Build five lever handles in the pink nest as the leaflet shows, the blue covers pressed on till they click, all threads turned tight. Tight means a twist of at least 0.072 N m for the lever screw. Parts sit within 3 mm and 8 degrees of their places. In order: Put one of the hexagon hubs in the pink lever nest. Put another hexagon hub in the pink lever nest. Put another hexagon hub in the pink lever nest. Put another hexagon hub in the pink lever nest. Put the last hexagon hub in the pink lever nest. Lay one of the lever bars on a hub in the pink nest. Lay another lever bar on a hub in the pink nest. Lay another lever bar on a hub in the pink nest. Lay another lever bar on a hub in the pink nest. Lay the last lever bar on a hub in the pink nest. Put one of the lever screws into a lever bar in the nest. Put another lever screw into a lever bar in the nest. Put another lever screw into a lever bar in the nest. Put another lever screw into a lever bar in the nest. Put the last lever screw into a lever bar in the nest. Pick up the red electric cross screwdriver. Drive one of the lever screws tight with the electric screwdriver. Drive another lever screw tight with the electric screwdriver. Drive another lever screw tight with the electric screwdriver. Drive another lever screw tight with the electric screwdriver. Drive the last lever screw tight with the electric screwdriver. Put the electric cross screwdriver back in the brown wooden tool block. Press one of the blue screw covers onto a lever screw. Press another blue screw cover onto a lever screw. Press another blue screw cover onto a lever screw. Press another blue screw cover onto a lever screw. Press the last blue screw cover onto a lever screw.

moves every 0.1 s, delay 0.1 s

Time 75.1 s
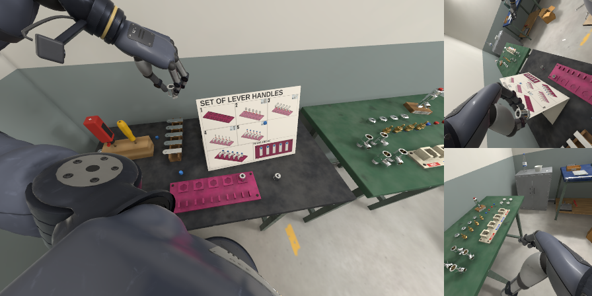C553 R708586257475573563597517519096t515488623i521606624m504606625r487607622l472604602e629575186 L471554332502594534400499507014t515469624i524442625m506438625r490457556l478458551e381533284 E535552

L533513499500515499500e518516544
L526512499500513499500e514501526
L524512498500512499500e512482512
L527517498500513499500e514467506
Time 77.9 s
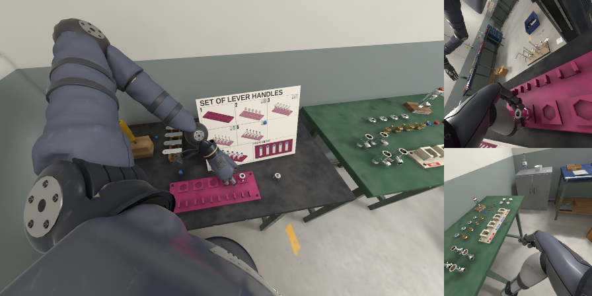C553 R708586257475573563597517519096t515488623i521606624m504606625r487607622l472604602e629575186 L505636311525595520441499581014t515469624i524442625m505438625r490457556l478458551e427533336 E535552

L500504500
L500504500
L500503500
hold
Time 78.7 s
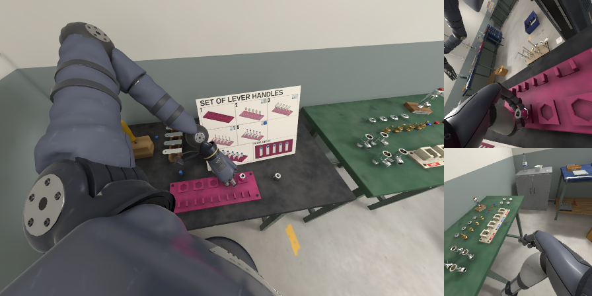C553 R708586256475573563597517519096t515488623i521606624m504606625r487607622l472604602e629575186 L505638311525595520441499581014t515469624i524442625m505438625r490457556l478458551e428534337 E535552

L500498500t500501500i500499500m500498500
Lt500502500i500497500m500497500
L499498500t500503500i500496500m500496500
L499497500t500508500i500488500m500492500r500501502l500501501
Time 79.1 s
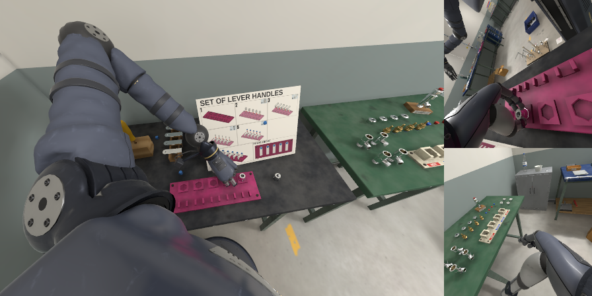C553 R708586256475573563597517519096t515488623i521606624m504606625r487607622l472604602e629575186 L505637311525595520441499581019t515472624i524440626m505436625r490457556l478458551e428534337 E535552

L500493500t500506500i500490500m500494500r500503503l501502505
L500486500t500503500m501496500r500502506l500501504
L500477500r500501504l501502504
L500470499l500501504e489481488
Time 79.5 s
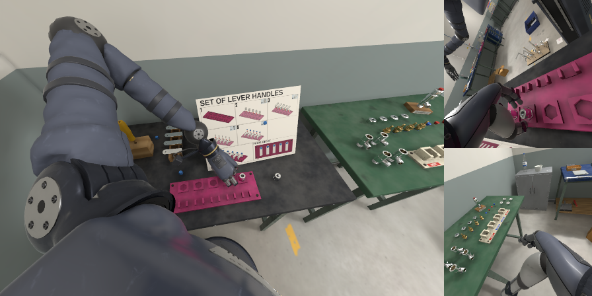C553 R708586256475573563597517519096t515488623i521606624m504606625r487607622l472604602e629575185 L505633311525595520441499581033t515478624i524429626m506429625r490460560l478460555e426532335 E535552

L500474499r500500502l501501504
L500482500r500500502
L500491500r500500502
Lr500500502l500500501
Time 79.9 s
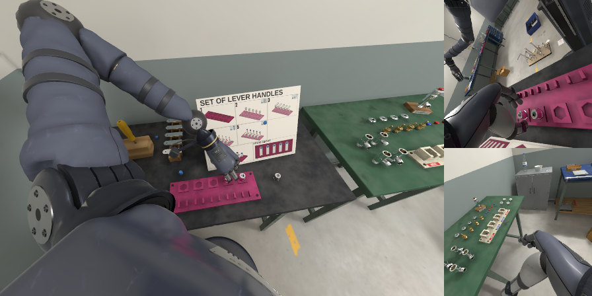C553 R708586257475573563597517519096t515488623i521606624m504606625r487607622l472604602e629575186 L505623311525595520441499581033t515478624i524429626m506429625r490459563l479461559e421526331 E535552

Lr500500502
Lr500500502
hold
L499499501500499500500
L497499504500498500500
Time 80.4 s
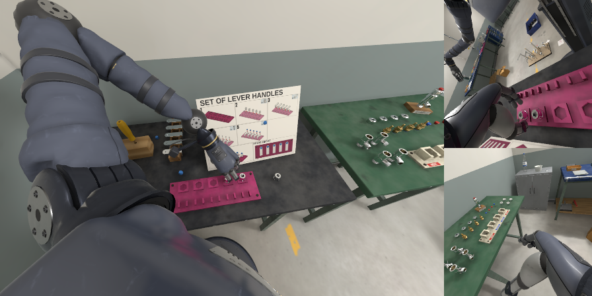C553 R708586257475573563597517519096t515488623i521606624m504606625r487607622l472604602e629574186 L505623311525595520441499581033t515478624i524429626m506429625r490460566l479461559e421525331 E535552

L495498507500497501500
L492497509499495501500e485503493
L489496511499493501500e478507490
L487496513498491501500e474510488
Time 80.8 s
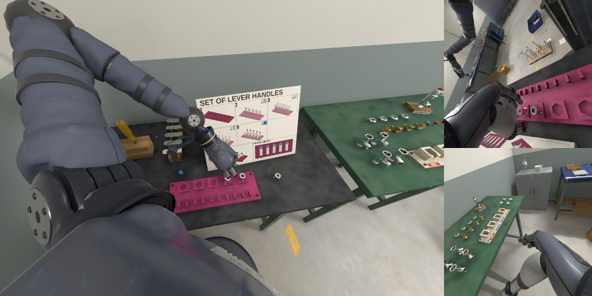C553 R708586256475573563597517519096t515488623i521606624m504606625r487607622l472604602e629574186 L503622314523595520437499578033t515478624i524429626m506429625r490460566l479461559e417526329 E535552

L486496514497489501500e473513486
L485497514497488501500e470518483
L486498513496488501500e470524482
L487500510494487501500e472531482
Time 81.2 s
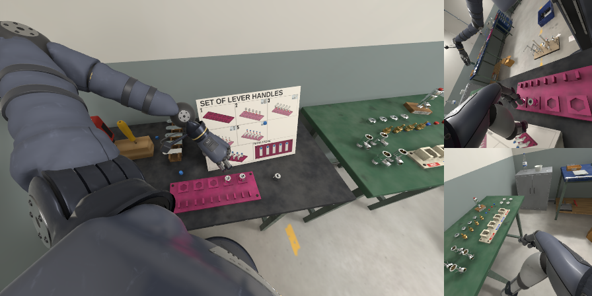C553 R708586256475573563597517519096t515488623i521606624m504606625r487607622l472604602e629575186 L497621319519596520426501567033t515478624i524429626m506429625r490459566l479461559e405532322 E535552

L490501507493487501500e475536483
L494503504492487501500e480541485
L499505502491488500500e486547488
L506507499490489500500e491553489
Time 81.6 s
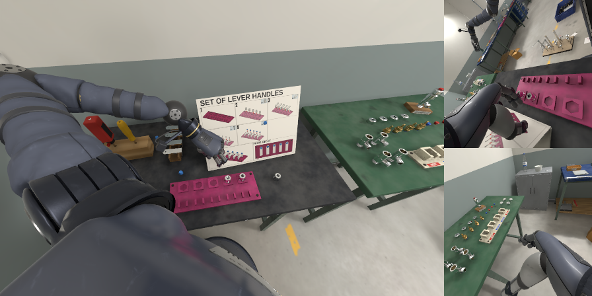C553 R708586256475573563597517519096t515488623i521606624m504606625r487607622l472604602e629575186 L492621322515598513414506551033t515478624i524429626m506429625r490460566l479461559e394548315 E535552

L512507495490491500500e501557493
L520506493491493500500e510558498
L527505491491495501500e518557503
L533502489491496501500
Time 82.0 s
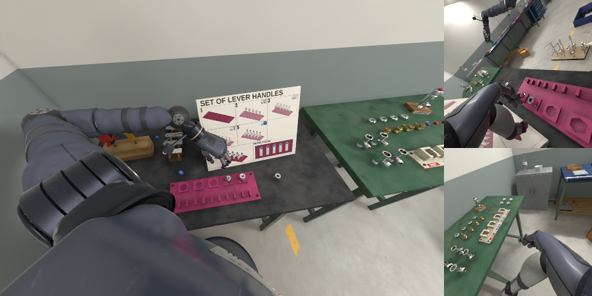C553 R708586257475573563597517519096t515488623i521606624m504606625r487607622l472604602e629575186 L497624320514599501408513538033t515478624i524429626m506429625r490460566l479461559e394572311 E535552

L538499487492498501500
L540496485494499502500
L542493484497500503500
L542490484499501503500
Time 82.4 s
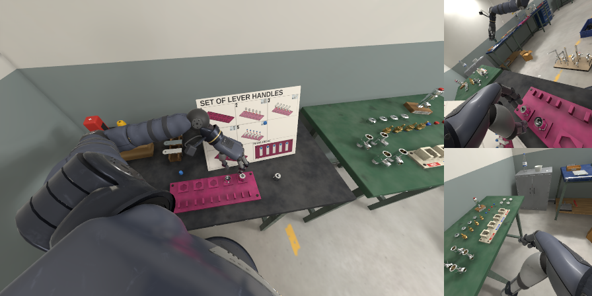C553 R708586256475573563597517519096t515488623i521606624m504606625r487607622l472604602e629575185 L513624315512599490407515532033t515478624i524429626m506429625r490460566l479461559e409594316 E535552

L540487484500502504500
L537485484501501504500
L534485484503501503500
L531485484504501503500
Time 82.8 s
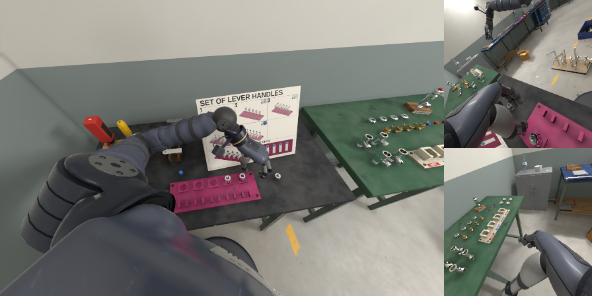C553 R708586256475573563597517519096t515488623i521606624m504606625r487607622l472604602e629575185 L530619308506599489406510534033t515478624i524429626m506429625r490460566l479461559e432603324 E535552

L527485485505501503500
L522486487505500502500
L517488489504500502500e529493508
L513490492504500501500e523492507
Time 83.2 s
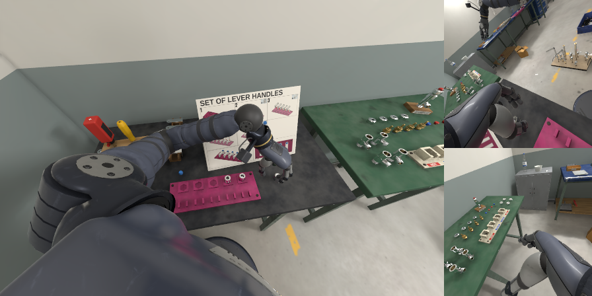C553 R708586256475573563597517519096t515488623i521606624m504606625r487607622l472604602e629575186 L542613302502600496406503535033t515478624i524429626m506429625r490460566l479461559e451603329 E535552

L510493494503500500500
L505496496
L502498498501500500500
L500499500
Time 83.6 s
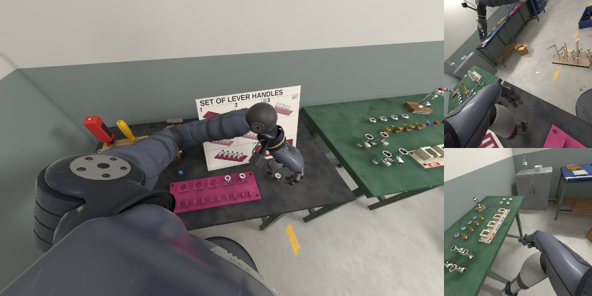C553 R708586256475573563597517519096t515488623i521606624m504606625r487607622l472604602e629575186 L546610299500600500406500535033t515478624i524429626m506429625r490460566l479461559e459600331 E535552

hold
hold
L502505504500498500500t500502500i500498500m500497500
L505513509500496500500t500509500i500490500m500490500
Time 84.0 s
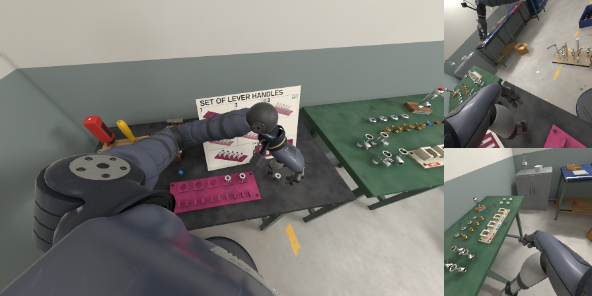C553 R708586256475573563597517519096t515488623i521606624m504606625r487607622l472604602e629575186 L547609300500600500406500535033t515478624i524429626m506429625r490460566l479461559e459600331 E535552

L510525518499493500500
L514534526500490500500
L517539529500487500500
L518537528500486500500
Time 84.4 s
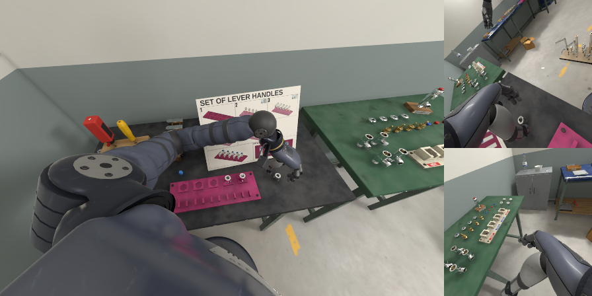C553 R708586257475573563597517519096t515488623i521606624m504606625r487607622l472604602e629575186 L552621308500600500403500523051t515486624i524419626m506420625r490460566l479461559e457603329 E535552

L515527521501489500500
L510516513501494500500
L505507505501497499500
hold
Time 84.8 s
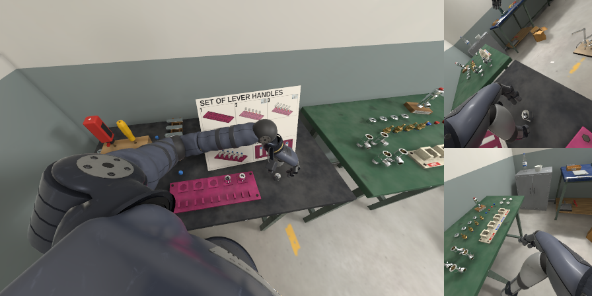C553 R708586256475573563597517519096t515488623i521606624m504606625r487607622l472604602e629575186 L557631316499600500400499510052t515487624i524419626m506419625r490460566l479461559e458607326 E535552

L500500500
hold
Lt500495500i500504500m500504500
L500502500t500494500i500505500m500505500
L500505500i500505500
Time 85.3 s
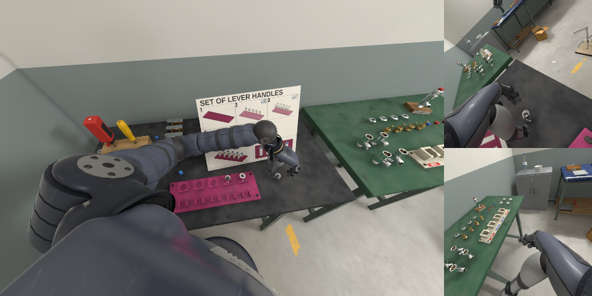C553 R708586256475573563597517519096t515488623i521606624m504606625r487607622l472604602e629575186 L557632316500600500400500509051t515486624i524420626m506420625r490460566l479461559e458608325 E535552

L499510500t500496500i500506500m500505500
L499513500t500496500i500506500m500505500
L500514501t500496500i500506500m500505500
L500512501t500496500i500506500m500505500
